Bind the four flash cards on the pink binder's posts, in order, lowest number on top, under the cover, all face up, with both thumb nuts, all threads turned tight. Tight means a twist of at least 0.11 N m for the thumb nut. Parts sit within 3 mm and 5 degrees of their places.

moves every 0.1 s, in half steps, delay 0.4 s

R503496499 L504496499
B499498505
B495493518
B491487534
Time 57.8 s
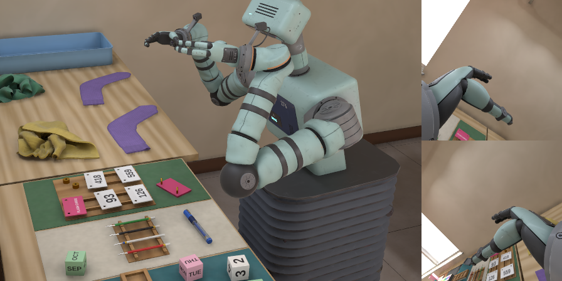C526 R472635685506499400401490494081t513490603i518589604m503590605e520702757 L495606590416501555554520582081t513510603i518411604m503411605e526673551

B487482548
B484477558
R503498503 B483475564
L501498503 B483475565
B484476561
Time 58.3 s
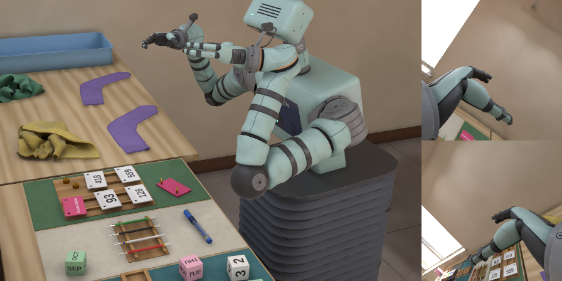C526 R470635680513500401401491487081t513490603i518589604m503590605e515702756 L500606587413501549548520586081t513510603i518411604m503411605e532673551

B486480552
B490485539
B494491523
hold
hold
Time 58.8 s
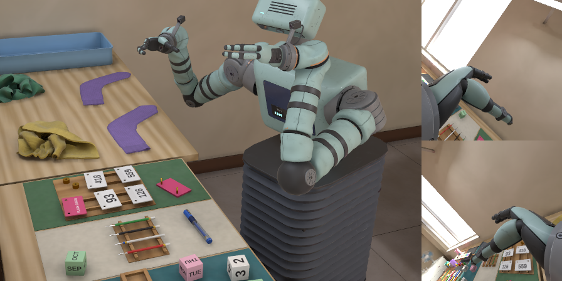C526 R469635668536499407407491464081t513490603i518589604m503590605e495702752 L521606585404501527526520594081t513510603i518411604m503411605e560673556

hold
hold
hold
R504496501
R508492496497496497500
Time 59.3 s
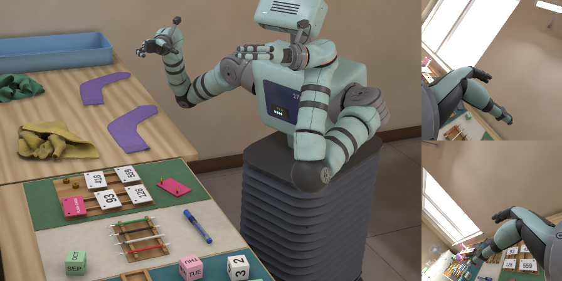C526 R470635664541500409409491459081t513490603i518589604m503590605e488701749 L525606584402501521521519596081t513510603i518411604m503411605e569673559

R516486490491488489500e492498493
R525476483486480479500e486496491
R532466479481472468500e478494482
R541456478476462458500e476494477
R546446477474452445500e469492473
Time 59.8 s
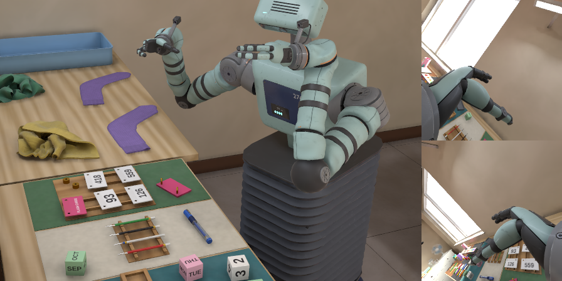C526 R470634664544497410410492457081t513490603i518589604m503590605e488702749 L525606584402501521521520596081t513510603i518411604m503411605e568673559

R546438477476444433500e465488467
R539434477478436421500e462486462
R530432478482426408500e461484460
R516436476490420398500e459480459
R500442468499414388500e458474456
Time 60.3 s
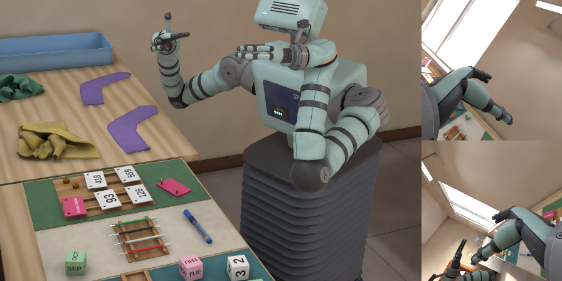C526 R481622659562457434432513428081t513490603i518589604m503590605e482700744 L525606584402501521521520596081t513510603i518411604m503411605e568673559

R485452455509408379500
R473470436520408370500
R465492415530410365500
R464520398536414360500
R466552386543424356500e470452458
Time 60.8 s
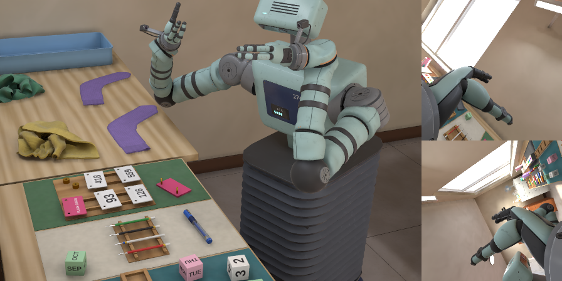C526 R483603652521405478524526407081t513490603i518589604m503590605e471694733 L525606584402501521521520596081t513510603i518411604m503411605e568673559

R474582382550436356500e471444467
R483608391552452355500e474442470
R492630409555470358500e477440473
R499640432557488367500e480438477
R501646458558506376500e484438478
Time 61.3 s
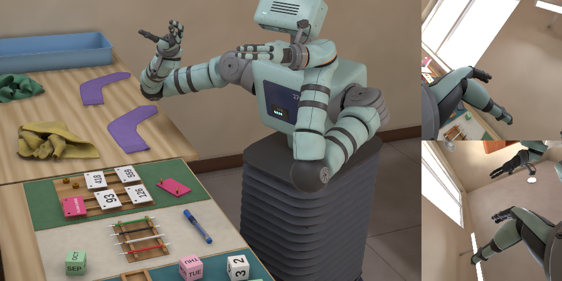C526 R470611624440452436580460456081t513490603i518589604m503590605e460683721 L525606584402501521521520596081t513510603i518411604m503411605e568673559

R503642486556524390500e486438479
R501630511555538404500e488442479
R496614530552546420500e494446481
R493596546546552437500e497450484
R492578556541554453500e499456485
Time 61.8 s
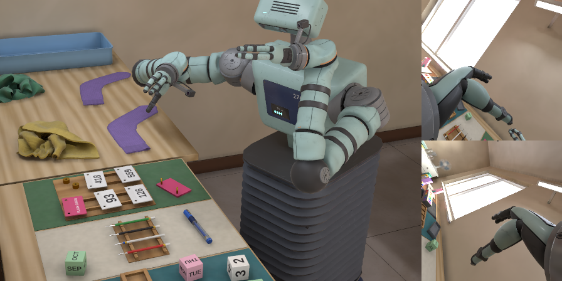C526 R468653604461562432499426433081t513490603i518589604m503590605e455668713 L525606584402501521521520596081t513510603i518411604m503411605e568673560

R489560558537552466500e499462485
R488544555533548477500e501464485
R489532551526544485500e500472487
R489520545520536490500e501480492
R492514535517526493500e500486494
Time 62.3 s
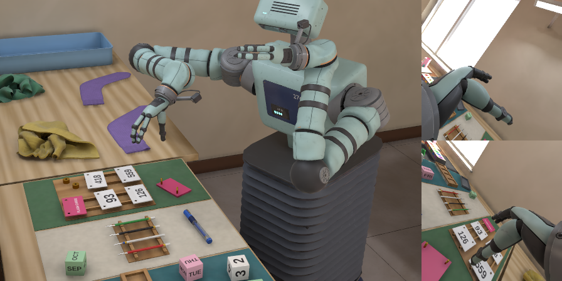C526 R467682616492597477431478431081t513490603i518589604m503590605e453654710 L525606584402501521521520596081t513510603i518411604m503411605e568673560

R494506523511518497500
R497502514506510500500
hold
hold
R504496499500500500500
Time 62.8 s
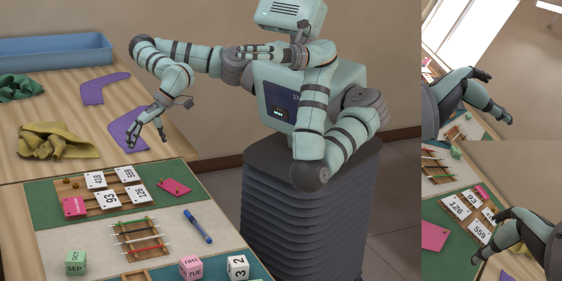C526 R464690629500600498410499456081t513490603i518589604m503590605e453646709 L525606584402501521521520596081t513510603i518411604m503411605e568673560

hold
R502498501t500502501i500498501m500497500
R494504498t500508501i500492501m500492500
R487512496t500511501i500489501m500488500
R478522491t500507500i500495500m500490500
R470530488t500505500i500496500m500495500
